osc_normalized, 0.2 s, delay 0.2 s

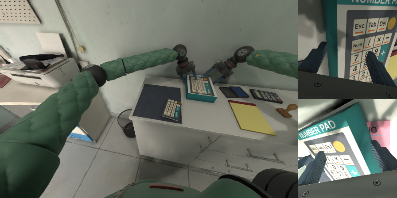R 696 -509 70, 17 50 -85, -46 -72 -52, 82. L 710 -367 66, -18 -49 -85, -45 -73 52, 72. Camera 143 -16 466, 71 -7 -70, -11 -99 0

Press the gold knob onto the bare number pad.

[-0.001, 0.002, -0.005, 0.000, 0.000, 0.000, -0.48, 0.000, 0.002, -0.002, 0.000, 0.000, 0.000, -0.30]
